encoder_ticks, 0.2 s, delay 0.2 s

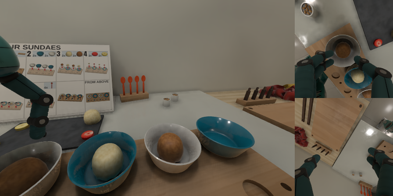R joints 62 135 -38 114 -62 89 70, 271 -503 347, 20 -17 -97, -47 85 -25, 112, tips 0 -65 145, 12 64 147, -12 63 147. L joints 100 62 -87 126 -83 76 53, 341 135 112, 0 -1 -100, 86 -51 0, 47, tips 0 33 146, 12 -32 147, -12 -31 147. Torso joints 487. Base. Head -13 22. Camera 198 -21 221, 90 -21 -37, -23 -97 0
2754,3583,1616,3344,1344,3065,2848,112,0,-65,145,12,64,147,-12,63,147,3181,2757,1063,3487,1106,2910,2651,47,0,33,146,12,-32,147,-12,-31,147,487,0,0,2048,1898,2298

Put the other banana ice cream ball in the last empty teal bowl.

2755,3583,1616,3345,1344,3065,2848,113,0,-65,145,12,64,147,-12,64,147,3173,2682,1077,3291,1129,2940,2472,60,0,40,146,12,-38,147,-12,-38,147,486,0,0,2048,1899,2298
